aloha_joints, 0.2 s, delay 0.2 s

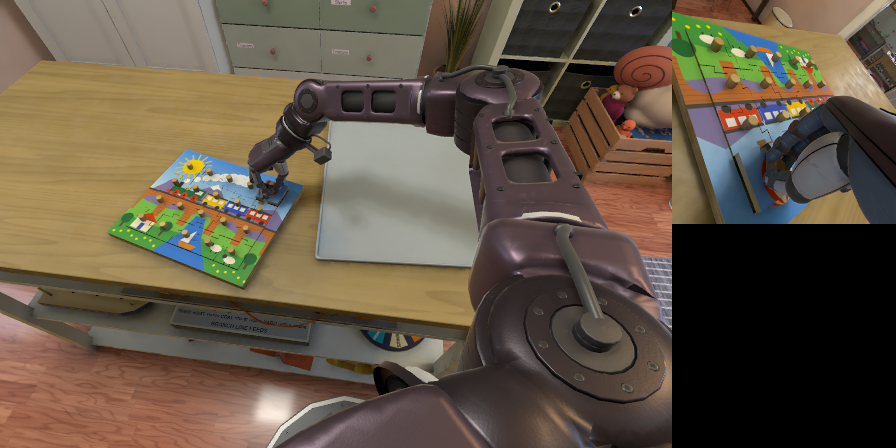R joints 78 52 -95 82 116 -45 -53, 540 -183 42, 3 3 -100, 38 93 5, 4, tips 13 30 104, 20 46 105, 5 47 105, -8 35 50, -18 34 45. Torso joints 622. Base. Head -34 55. Camera 111 -43 532, 47 -32 -82, -57 -82 0
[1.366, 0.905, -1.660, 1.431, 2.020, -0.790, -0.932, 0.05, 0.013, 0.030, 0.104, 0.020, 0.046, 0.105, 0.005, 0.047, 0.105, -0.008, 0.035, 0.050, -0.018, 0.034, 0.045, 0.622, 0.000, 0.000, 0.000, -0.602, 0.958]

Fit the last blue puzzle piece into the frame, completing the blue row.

[1.345, 0.896, -1.658, 1.416, 2.018, -0.773, -0.939, 0.00, 0.013, 0.036, 0.102, 0.019, 0.043, 0.104, 0.005, 0.044, 0.104, -0.008, 0.035, 0.049, -0.018, 0.034, 0.045, 0.622, 0.000, 0.000, 0.000, -0.601, 0.958]
